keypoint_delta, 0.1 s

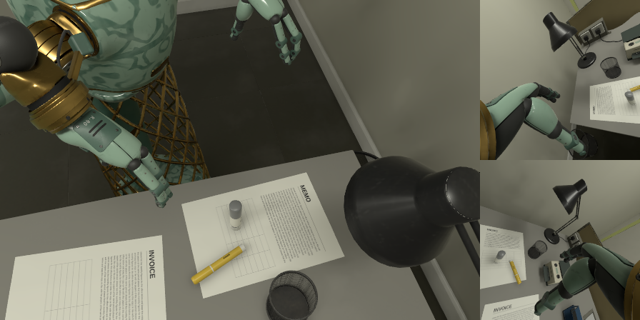R -135 420 249, 0 100 0, 85 0 -53, 81, tips 13 -10 103, 18 89 104, 3 90 105. L 35 404 482, 0 100 0, -85 0 53, 81, tips 13 10 103, 18 -89 104, 3 -89 105. Camera 1505, 0 84 55, 100 0 0

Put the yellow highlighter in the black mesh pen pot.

R499520500501501500501501500 L499520500501500500501500500
